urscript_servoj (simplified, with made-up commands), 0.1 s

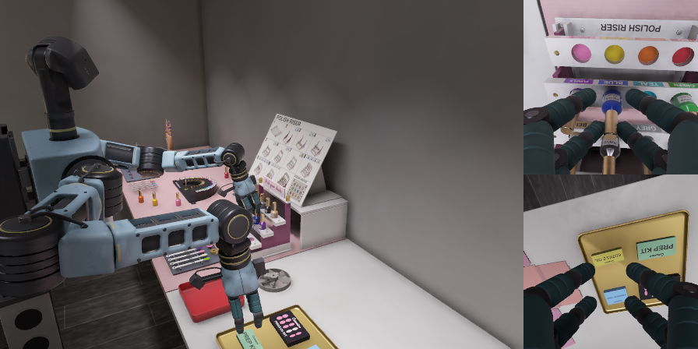R joints 82 126 -87 128 -91 77 112, 265 -505 940, 12 -4 -99, 34 94 0, 28, tips 19 -22 131, 19 22 131, -19 22 131, -19 -22 131. L joints 66 1 -62 63 -133 88 135, 588 -25 902, 25 -8 -96, 12 99 -5, 26, tips 18 21 131, 19 -21 131, -19 -13 132, -19 13 132. Torso joints 682. Base. Camera -46 -1023 1458, 53 78 -33, 82 -57 -1
right: servoj([1.4295, 2.1985, -1.5264, 2.2287, -1.5967, 1.3473, 1.9537])
right: rq_move(192)
right: set_thumb([0.019, -0.022, 0.131])
right: set_index([0.019, 0.022, 0.131])
right: set_middle([-0.019, 0.022, 0.131])
right: set_ring([-0.019, -0.022, 0.131])
left: servoj([1.1529, 0.0231, -1.0742, 1.0991, -2.3215, 1.5406, 2.3493])
left: rq_move(195)
left: set_thumb([0.018, 0.021, 0.131])
left: set_index([0.019, -0.021, 0.131])
left: set_middle([-0.019, -0.013, 0.132])
left: set_ring([-0.019, 0.013, 0.132])
set_torso([0.682])
set_base([0.000, 0.000, 0.0000])

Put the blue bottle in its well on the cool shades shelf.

right: set_middle([-0.019, 0.022, 0.132])
right: set_ring([-0.019, -0.021, 0.132])
left: servoj([1.1440, 0.0266, -1.0761, 1.1019, -2.3245, 1.5282, 2.3507])
left: rq_move(196)
left: set_middle([-0.019, -0.006, 0.130])
left: set_ring([-0.019, 0.006, 0.130])
set_base([0.000, 0.000, -0.0001])
